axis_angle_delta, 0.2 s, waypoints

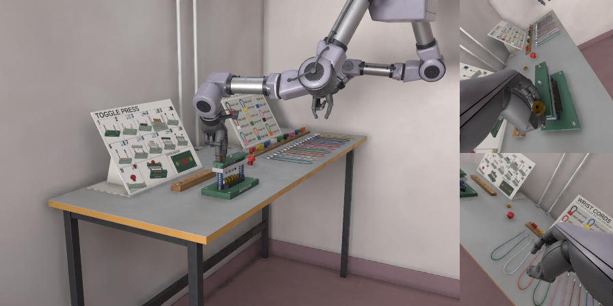R 352 -299 182, -4 13 -99, 96 26 0, 13, tips 15 27 125, 22 67 126, 5 43 74, -11 40 66, -27 38 59. L 464 345 130, -1 1 -100, -34 94 1, 33, tips 15 -23 123, 23 -71 125, 5 -71 124, -12 -42 58, -27 -39 53. Base. Camera -315 1648 496, 48 -85 -23, -87 -49 0

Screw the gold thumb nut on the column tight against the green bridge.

right position: 0.0 0.0 0.0; rotation: -0.93 -0.32 -0.18 0.1; gripper: 1.3; thumb: 0.0 0.0 0.0; index: 0.0 0.0 0.0; middle: 0.0 0.0 0.0; ring: 0.0 0.0 0.0; little: 0.0 0.0 0.0
left position: 0.0 0.0 0.0; rotation: -0.01 -0.02 1.00 29.5; gripper: 3.5; thumb: 0.0 0.1 0.1; index: 0.0 0.0 0.0; middle: 0.0 -0.1 0.1; ring: 0.0 0.1 0.5; little: 0.1 0.1 0.4
